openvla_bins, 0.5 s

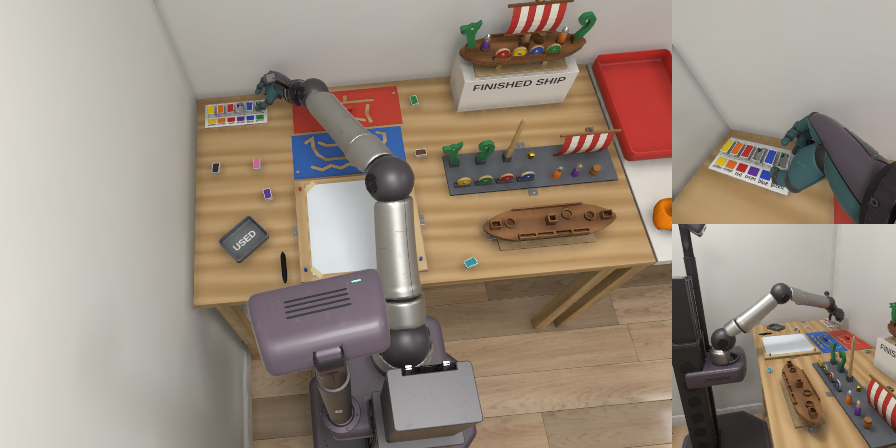R -211 -343 1519, -66 37 66, -9 -90 42, 23, tips 15 21 124, 16 73 125, 6 44 75, -10 40 66, -21 39 59. Base. Camera 1283, -3 -42 -91

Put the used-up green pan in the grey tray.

127 133 152 128 127 126 60 128 128 128 128 128 128 128 128 128 128 128 128 128 128 128 128 128 128
